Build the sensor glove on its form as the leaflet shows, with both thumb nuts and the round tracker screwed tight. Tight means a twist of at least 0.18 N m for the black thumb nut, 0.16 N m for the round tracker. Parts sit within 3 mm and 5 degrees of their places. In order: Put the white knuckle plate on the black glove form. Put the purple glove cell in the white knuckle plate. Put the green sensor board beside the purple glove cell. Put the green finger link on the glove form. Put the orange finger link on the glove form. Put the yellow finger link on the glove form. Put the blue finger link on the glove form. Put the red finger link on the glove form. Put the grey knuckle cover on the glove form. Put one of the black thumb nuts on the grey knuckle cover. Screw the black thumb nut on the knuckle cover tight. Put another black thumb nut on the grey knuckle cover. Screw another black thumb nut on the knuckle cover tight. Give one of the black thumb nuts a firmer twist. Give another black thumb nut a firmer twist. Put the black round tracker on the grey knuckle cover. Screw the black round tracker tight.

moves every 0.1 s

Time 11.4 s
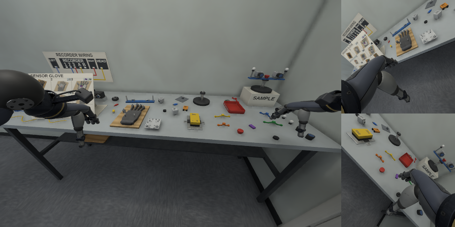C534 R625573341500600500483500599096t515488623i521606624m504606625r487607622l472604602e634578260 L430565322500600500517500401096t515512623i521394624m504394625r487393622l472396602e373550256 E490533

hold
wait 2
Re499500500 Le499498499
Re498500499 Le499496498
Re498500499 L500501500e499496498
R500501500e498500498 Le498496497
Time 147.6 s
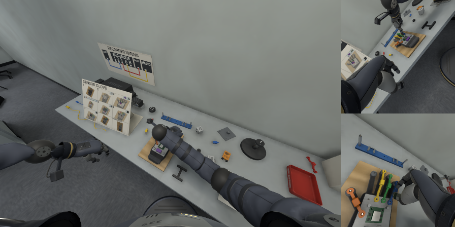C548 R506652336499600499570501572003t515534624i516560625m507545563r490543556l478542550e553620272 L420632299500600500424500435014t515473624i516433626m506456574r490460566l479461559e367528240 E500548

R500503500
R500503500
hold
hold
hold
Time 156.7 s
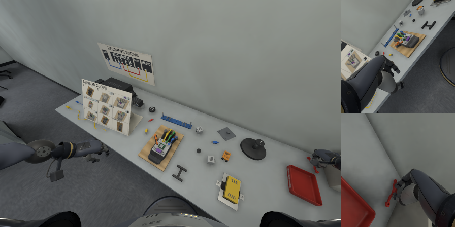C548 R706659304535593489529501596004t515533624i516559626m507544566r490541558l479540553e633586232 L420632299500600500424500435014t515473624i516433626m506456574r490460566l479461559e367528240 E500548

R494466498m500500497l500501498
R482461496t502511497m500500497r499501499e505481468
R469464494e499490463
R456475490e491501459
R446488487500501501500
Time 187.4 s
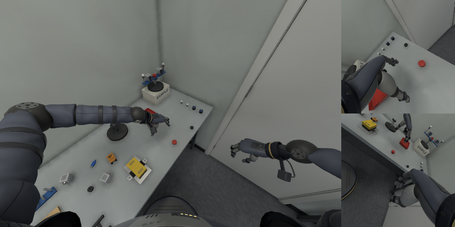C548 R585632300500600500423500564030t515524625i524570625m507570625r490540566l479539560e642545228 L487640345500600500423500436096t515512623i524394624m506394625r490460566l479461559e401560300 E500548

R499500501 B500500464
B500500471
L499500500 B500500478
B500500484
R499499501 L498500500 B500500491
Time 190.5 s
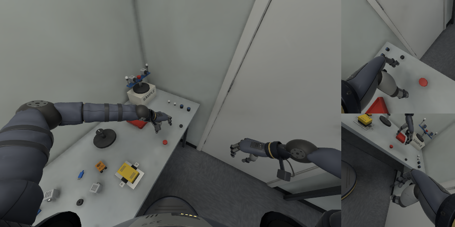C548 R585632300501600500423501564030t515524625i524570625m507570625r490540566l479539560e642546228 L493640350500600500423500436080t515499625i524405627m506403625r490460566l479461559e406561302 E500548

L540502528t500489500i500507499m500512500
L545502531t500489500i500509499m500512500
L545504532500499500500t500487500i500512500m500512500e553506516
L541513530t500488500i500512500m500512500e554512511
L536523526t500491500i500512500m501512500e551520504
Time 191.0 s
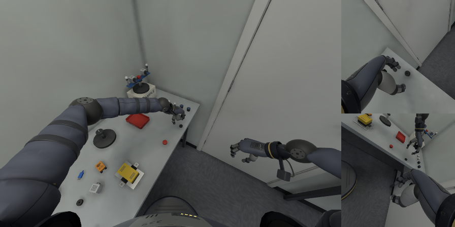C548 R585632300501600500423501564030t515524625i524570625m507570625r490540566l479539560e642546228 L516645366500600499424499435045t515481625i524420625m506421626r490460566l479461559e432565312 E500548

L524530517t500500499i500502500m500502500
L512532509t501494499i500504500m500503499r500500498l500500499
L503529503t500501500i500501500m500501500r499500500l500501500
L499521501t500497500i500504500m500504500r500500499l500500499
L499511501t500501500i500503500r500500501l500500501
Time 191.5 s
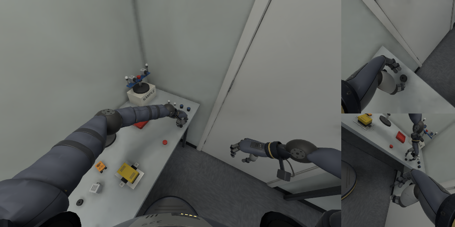C548 R585632300500600500423501564030t515524625i524570625m507570625r490540566l479539560e642546228 L521659370500600499424499435036t515478624i524426625m506427625r490460565l479461559e447577309 E500548

Lt500497500
Lt500501500
hold
Lt500501500
hold
L499503500
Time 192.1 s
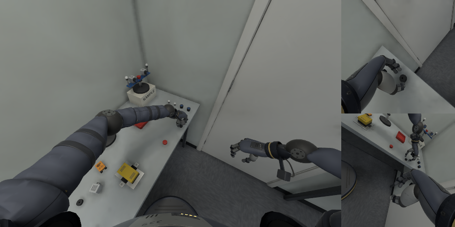C548 R585632300500600500423501564030t515524625i524570625m507570625r490540566l479539560e642546228 L521659370500600500424500435035t515478624i524428625m506428625r490460566l479461560e447577309 E500548

L499508500
L499511499501499500500
L500510500
L500507500500500500500
L500503500
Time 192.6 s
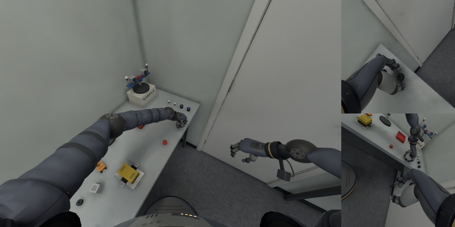C548 R585632300500600500423501564030t515524625i524570625m507570625r490540566l479539560e642546228 L521664370500600500424500434035t515478624i524428625m506428625r490460566l479461560e448581308 E500548

hold
hold
Lt500496500i500504500m500504500
Lt500495500i500505500m500505500
Li500505500m500505500
Lt500496500i500505500m500505500
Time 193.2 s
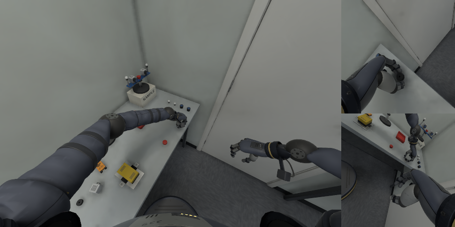C548 R585632300500600500423501564030t515524625i524570625m507570625r490540566l479539560e642546228 L521664370500600500424500435025t515474624i524433625m506433625r490460566l479461560e449581308 E500548

Lt500496500i500505500m500505500
Lt500496500i500505500m500505500
Lt500501500i500506500m500505500
Lt500497499i499502499m500502499
Lt501490497i499503498m500503498r500500498l500500498
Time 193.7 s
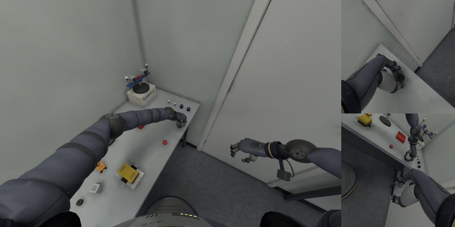C548 R585632300500600500423501564030t515524625i524570625m507570625r490540566l479539560e642546228 L521664370500600500424500435020t515473624i524438625m506438625r490460566l479461560e449581308 E500548

Lt502483495i499504498m500504497r500500497
Lm500505498r500500497l501500497
Li499506498m500506497r500500497
Lt501488497i499507498m500507497r500500497l501499497
Lr500500497
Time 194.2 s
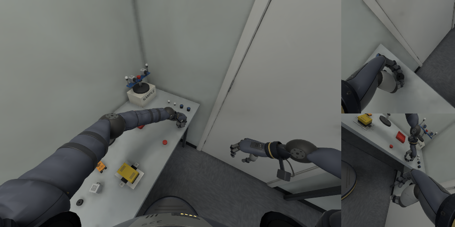C548 R585632300500600500423501564030t515524625i524570625m507570625r490540566l479539560e642546228 L521664370500600500424500434018t516470624i524437625m507437625r490460561l479460555e449581308 E500548

Lr500500497l500500498
L500498499r500500497l500500498
L500486499
L499472499m499506498r500499498l500499498e487478508
L494459494500501500500e476469510
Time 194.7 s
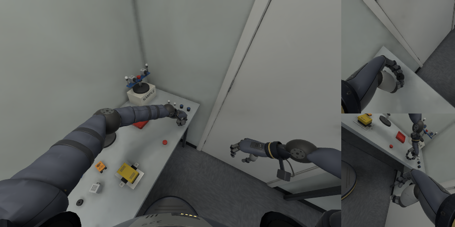C548 R585633300500600500423501564030t515524625i524570625m507570625r490540566l479539560e642546228 L521656370500600501424500435018t515470624i524438625m506437625r490459558l479459552e445576310 E500548

L487454486500503500500e465466508
L476462475500503500500r499499499l500499499e454471502
L466475463499503500500e447477495
L461488457499503500500e447485489
L460496455499503500500t500487497r500499499
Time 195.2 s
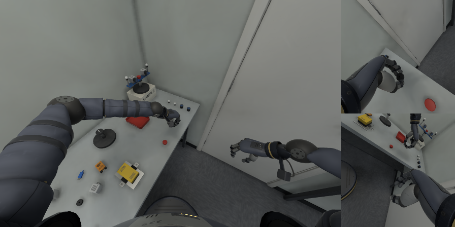C548 R585632300500600500423500564030t515524625i524570625m507570625r490540566l479539560e642546228 L505641352500600501421501439018t515470624i524438625m506437625r490458557l478458551e420562309 E500548

L460500454499504500500
L460501454499504500500
L459500454499504500500
L459500455499503500500
L460501455499503501500e460495467
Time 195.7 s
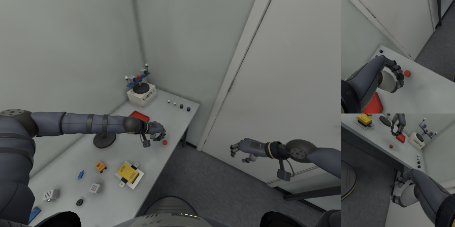C548 R585632300500600500423500564030t515524625i524570625m507570625r490540566l479539560e642546228 L483640327500600501417501444018t515470624i524438625m506437625r490458556l478458551e394561294 E500548

L462501457499503501500e464493466
L467500463499503500500
L473500469
L480501477499501500500
L486501484
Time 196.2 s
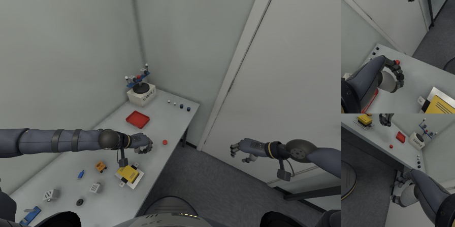C548 R585632300500600500423501564030t515524625i524570625m507570625r490540566l479539560e642546229 L468640310501600501415501447018t514470624i524438625m506437625r490458556l478458551e378559276 E500548

L492500491499501501500
hold
Lt502487496r500499500
hold
hold
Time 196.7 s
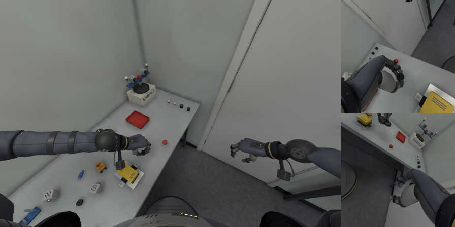C548 R585632300500600500423501564030t515524625i524570625m507570625r490540566l479539560e642546228 L467640309500600500415500447018t515470624i524438625m506437625r490457556l478458551e376558274 E500548

L500500500
B500500502
B500500507
B500500515
B500500523
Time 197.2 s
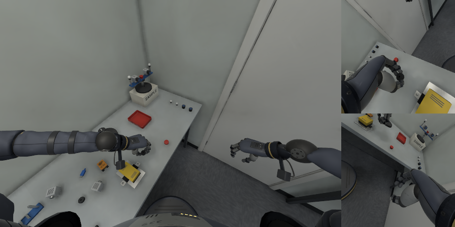C548 R585632300500600500423500564030t515524625i524570625m507570625r490540566l479539560e642546227 L467640309500600500415500447018t515470624i524438625m506437625r490457556l478458551e377558275 E500548

B500500530
R499500501 B500500538
R499500501 L499500500 B500500545
B500500551
B500500556
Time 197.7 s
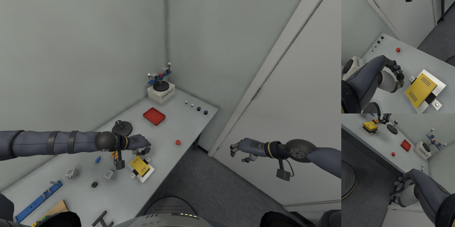C548 R585632301500600500423501564030t515524625i524570625m507570625r490540566l479539560e642546226 L467640309500600500415500447018t515470624i524438625m506437625r490457556l478458551e378558277 E500548

L499500499 B500500562
R499499500 B500500567
B500500571
B500500574
B500500577
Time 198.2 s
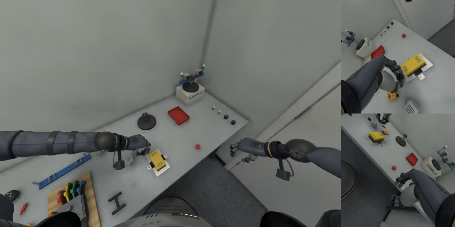C548 R585632301500600500423501564030t515524625i524570625m507570625r490540566l479539560e642546224 L466640309500600500415500447018t515470624i524438625m506437625r490457556l478458551e378558278 E500548

B500500579
B500500581
B500500582
B500500582
B500500581
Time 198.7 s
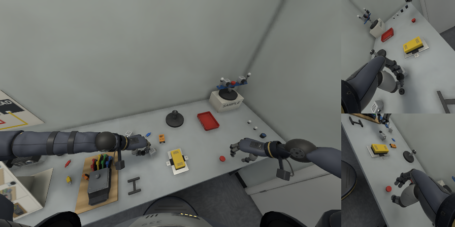C548 R585632301500600500423501564030t515524625i524570625m507570625r490540566l479539560e642546224 L466640309500600500415500447018t515470624i524438625m506437625r490457556l478458551e378558278 E500548

B500500579
B500500577
B500500574
B500500570
B500500565
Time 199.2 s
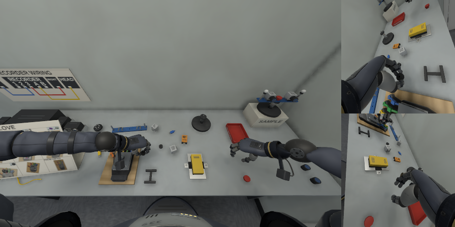C548 R585632301500600500423501564030t515524625i524570625m507570625r490540566l479539560e642546225 L466640309500600500415500447018t515470624i524438625m506437625r490457556l478458551e378558277 E500548

B500500561
B500500555
B500500549
B500500542
B500500536
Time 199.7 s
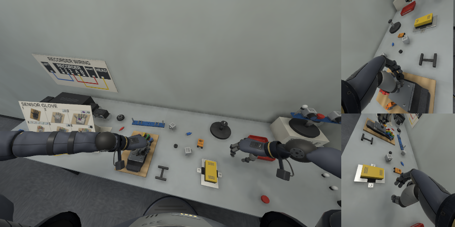C548 R585632301501600500423501564030t515524625i524570625m507570625r490540566l479539560e642546227 L466640309500600500415500447018t515470624i524438625m506437625r490457556l478458551e377558276 E500548

R501500499 L501500500 B500500528
B500500521
B500500513
hold
hold
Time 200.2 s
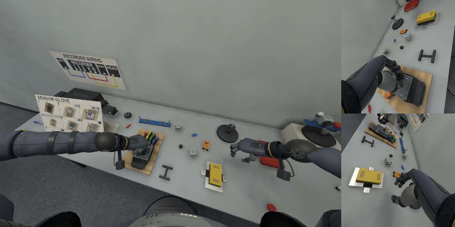C548 R585632300501600500423501564030t515524625i524570625m507570625r490540566l479539560e642546228 L467640309500600500415500447018t515470624i524438625m506437625r490457556l478458551e377558274 E500548

hold
L502509501 B500500500
L503519502
L502520502
L501516501
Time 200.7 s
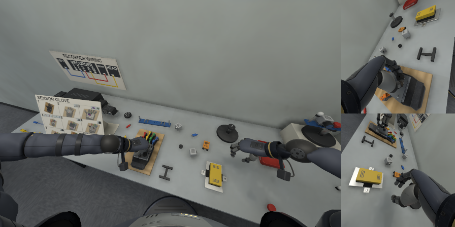C548 R585632300500600500423501564030t515524625i524570625m507570625r490540566l479539560e642546228 L468647309500600500415500447018t515470624i524438625m506437625r490457556l478458551e378562276 E500548

L500509500
hold
L500500500
hold
hold
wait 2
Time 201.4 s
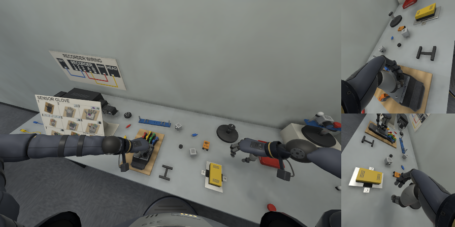C548 R585632300500600500423501564030t515524625i524570625m507570625r490540566l479539560e642546228 L468649309500600500415500447018t515470624i524438625m506437625r490457556l478458551e379564276 E500548

Le498508494
Le497514489
Le497515488
Le498514489
Le498511491
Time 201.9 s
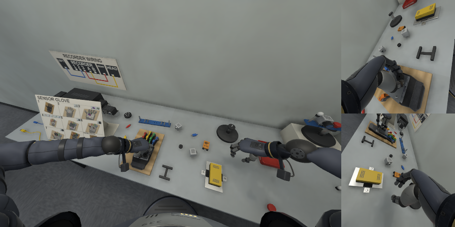C548 R585632300500600500423501564030t515524625i524570625m507570625r490540566l479539560e642546229 L468649309500600500415500447018t515470624i524438625m506437625r490457556l478458551e378570271 E500548

hold
hold
hold
hold
L500501500501500500500
L500502500
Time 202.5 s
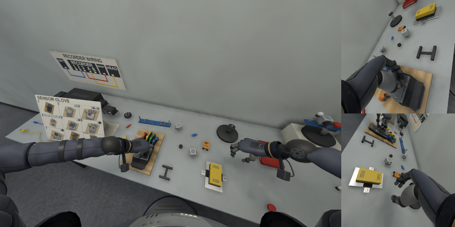C548 R585632300500600500423501564030t515524625i524570625m507570625r490540566l479539560e642546228 L468649310500600501415500447018t515470624i524438625m506437625r490457556l478458551e377571270 E500548

L500502499
L500502499
L500502500
L500502500
L500502500
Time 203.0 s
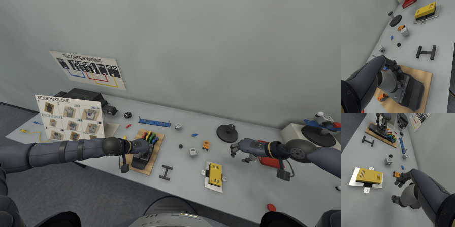C548 R585632300500600500423501564030t515524625i524570625m507570625r490540566l479539560e642546228 L468650309500600501415500447018t515470624i524438625m506437625r490457556l478458551e378572270 E500548

L500502500
L500502500
hold
hold
L500501500500512501500
L500501500500525501500
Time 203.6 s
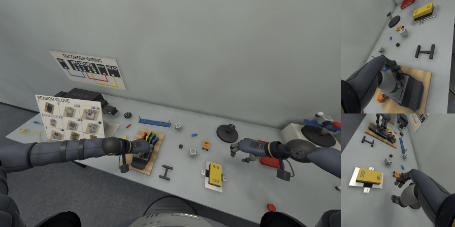C548 R585632301500600500423501564030t515524625i524570625m507570625r490540566l479539560e642546229 L468651310499600501411500454018t515470624i524438625m506437625r490457556l478458551e378571272 E500548

L500501500500529500500
L499501500500528500500
L499501501500528500500
L499501501500529500500e509506510
L499500500500532500500e510516507
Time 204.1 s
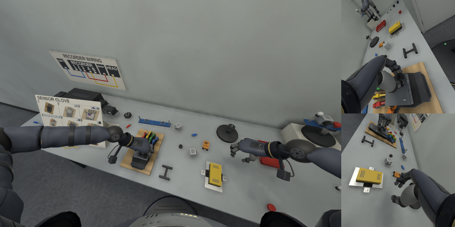C548 R585632300500600500423500564030t515524625i524570625m507570625r490540566l479539560e642546229 L467651310500600502400500507018t516470624i524437625m506437625r490457556l478458551e382564281 E500548

L500501500499539500500
L500501501499546500500
L500500501500549500500
L500501500500549500500e533503529
L500501500500549501500
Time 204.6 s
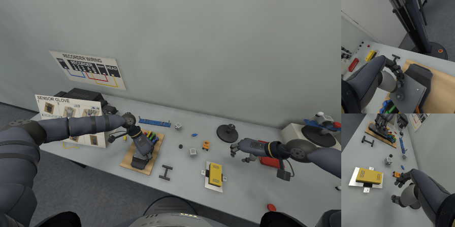C548 R585632300500600500423501564030t515524625i524570625m507570625r490540566l479539560e642546228 L468651310502600501439501579018t516470624i524437625m506437625r490457556l478458551e395570293 E500548

L500500500501549501500
L500500500501549501500e536497524
L500501500500549501500
L500500500500549501500
L500500501500548501500t499488497i498508498e531494515
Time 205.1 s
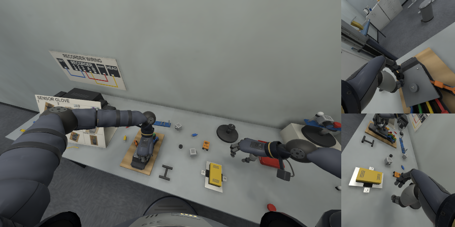C548 R585632300500600500423501564030t515524625i524570625m507570625r490540566l479539560e642546228 L468651310502600500528500596018t516470624i524437625m506437625r490457556l478458551e414569305 E500548

L500501501500548500500e531488515
L500500500500542500500
L500500500501524500500
hold
L500500501500501500500
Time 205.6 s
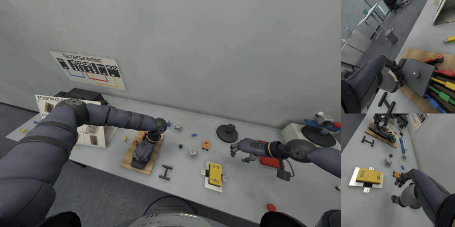C548 R585632300500600500423501564030t515524625i524570625m507570625r490540566l479539560e642546229 L468651310501600499576500565018t515470624i523437625m506437625r490457556l478458551e423565309 E500548

hold
hold
Lt500492498i500505499m500504499
L500500500t500498500i500501500m500501500
L500500500501499500500t500501500i500499500m500499500
Lt500502500i499498500m500498500
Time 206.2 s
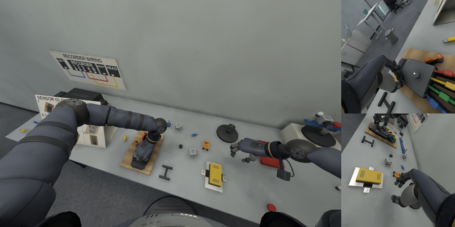C548 R585632300500600500423501564030t515524625i524570625m507570625r490540566l479539560e642546229 L468651310501600500576500565021t515471624i523436626m506435626r490457556l478458551e423565309 E500548

L500501500500500501500t500503500i499497500m500497500
L500501500500496501500t500505500i500494500m500495500r500500501l500500501e502498501
L500500499500478500500t500503500r500501502l501502503e491501497
L499499499500458500500t500502500i501497500r500502506l501502505
L498500499500449500500m501499500r500501504l500501504
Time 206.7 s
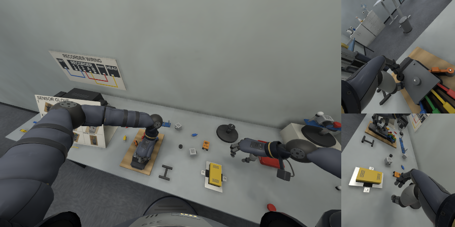C548 R585632300500600500423500564030t515524625i524570625m507570625r490540566l479539560e642546228 L468651309500600500541500591030t515476624i524430626m506430626r490459560l479460555e419566308 E500548

L499500500500447500500l500501502e468505485
L499500500500447499500r500502503l500500502
L500500500500447499500r500502504e461501478
L500500499500447500500l500500502
L500500500500447500500r500500502l500500502
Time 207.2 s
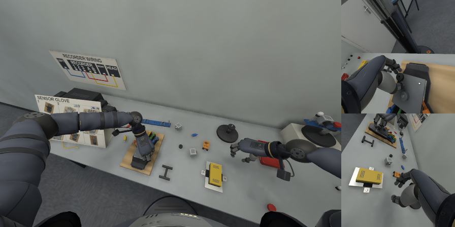C548 R585632300500600500423501564030t515524625i524570625m507570625r490540566l479539560e642546228 L468651310499600500444499583031t515476624i524430626m507430626r490461565l478461558e400568297 E500548

L500500500500447499500r500499501e462498469
L499500499501448499500l501500501
L500499499501453499500
L500500499501459499500e481486483
L500500500500462500500
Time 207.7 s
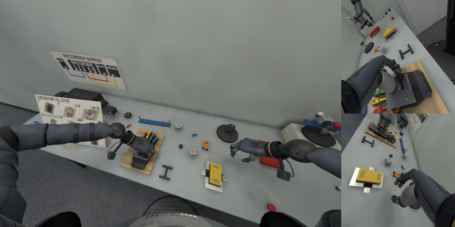C548 R585632300500600500423501564030t515524625i524570625m507570625r490540566l479539560e642546229 L467651310499600500400499508031t515476624i524430626m507430626r490460566l479461559e384564283 E500548

L501499500500466500500e488494487
L501499498500470499500e488512479
L501500498500471499500e488524473
L500500499500468500500e490532469
L499500500500465500500
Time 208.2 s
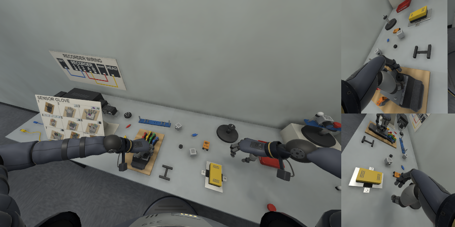C548 R585632300500600500423501564030t515524625i524570625m507570625r490540566l479539560e642546229 L468651309500600499413499450031t515476624i524430626m507430626r490460566l479461559e378572271 E500548

L499500501501462500500
L500500501501456501500
L501500501501450501500
L501500501501447500500
L500500501500446500500
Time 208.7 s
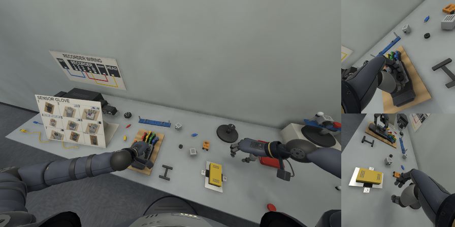C548 R585632300500600500423501564030t515524625i524570625m507570625r490540566l479539560e642546229 L468651310501600500485500401031t515476624i524430626m507430626r490460566l479461559e384591263 E500548

L500500500500447501500e542545507
L500501499500449502500
L501501499500467502500
L501501499499488501500
hold
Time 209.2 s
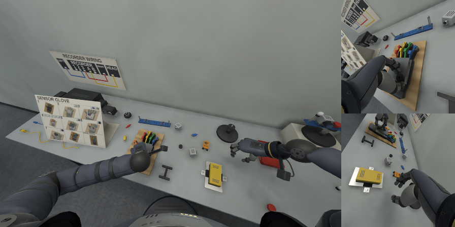C548 R585632300500600500423500564030t515524625i524570625m507570625r490540566l479539560e642546228 L468651310501600500544500410031t515476624i524430626m507430626r490460566l479461559e400608265 E500548

hold
hold
hold
hold
L501500500
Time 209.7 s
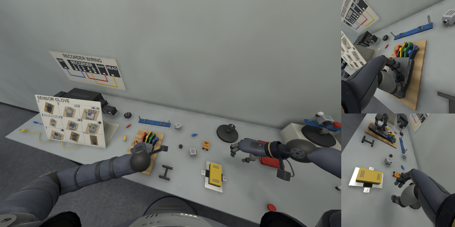C548 R585632300500600500423501564030t515524625i524570625m507570625r490540566l479539560e642546228 L468651310500600500544500410031t515476624i524430626m507430626r490460566l479461559e401608265 E500548

hold
hold
Lt500497500i500505500m500504500
Lt500495500i500507500m500506500
Li500507500m500506500
Lt500495500i500507500m500506500
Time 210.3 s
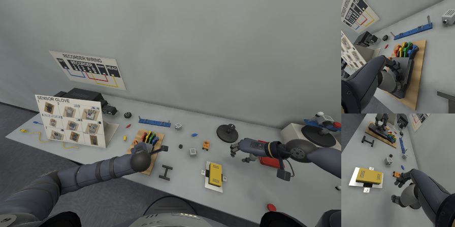C548 R585632300500600500423501564030t515524625i524570625m507570625r490540566l479539560e642546228 L468651310500600500544500410022t515473625i524436626m507435626r490460566l479461559e401608265 E500548

Lt500501500i500507500m500506500
Lt501497499i500503499m500502499
Lt501491498i499504498m499503498r500500498l500500499
L500500499500504500500t502484496i498506497m499505497r500500497l500500497
L500500500500523500500t501484495i498507497m500506497
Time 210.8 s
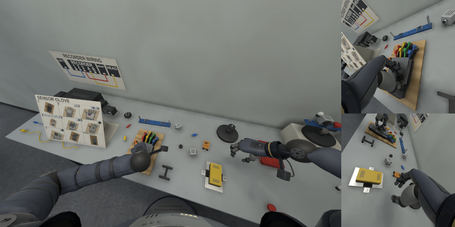C548 R585632300500600500423501564030t515524625i524570625m507570625r490540566l479539560e642546228 L468651309500600500542500409019t515472624i524438626m506438626r490460564l479460558e400608265 E500548

L500500501500543500500t501484496i499509497m500507497r500500497l501500497e461465498
L499499500500551500500t501485496r500500497
L499499500500553500500r500500497l501499498
L500500500500552499500r500500497l500500498e470455499
L500500500500550499500
